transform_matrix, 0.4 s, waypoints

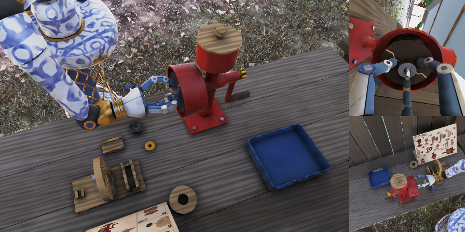R 568 96 169, 39 92 0, 25 -10 96, 51, tips 0 -33 147, 29 17 147, -29 17 147. Base. Camera 902 -194 734, -40 36 -84, 67 74 -1
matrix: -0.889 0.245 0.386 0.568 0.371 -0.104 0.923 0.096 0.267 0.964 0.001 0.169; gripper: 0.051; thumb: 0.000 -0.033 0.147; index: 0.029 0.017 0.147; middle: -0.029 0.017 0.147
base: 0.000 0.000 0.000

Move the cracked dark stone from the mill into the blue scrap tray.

matrix: -0.887 0.252 0.387 0.569 0.373 -0.101 0.922 0.099 0.272 0.962 -0.005 0.168; gripper: 0.035; thumb: 0.000 -0.025 0.147; index: 0.022 0.013 0.147; middle: -0.021 0.012 0.147
